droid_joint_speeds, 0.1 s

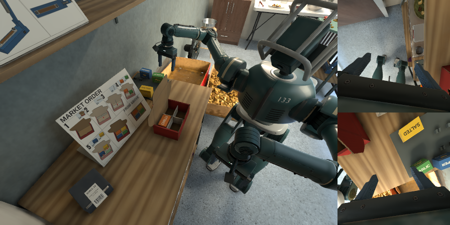R joints 70 127 -52 107 111 -101 -23, 185 -564 202, 10 2 -99, 18 -98 0, 84. L joints 104 20 -86 84 -78 100 -114, 478 54 168, 0 0 -100, 0 -100 0, 110. Torso joints 291. Base. Camera 793 79 752, -47 -48 -74, -71 70 -1

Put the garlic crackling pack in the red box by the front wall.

[0.13, -0.12, -0.53, -0.84, -0.30, 0.08, -1.69, 0.24, 0.00, 0.00, 0.00, -0.01, 0.00, 0.00, -0.01, 0.00, 0.000, 0.000, 0.000, 0.00]
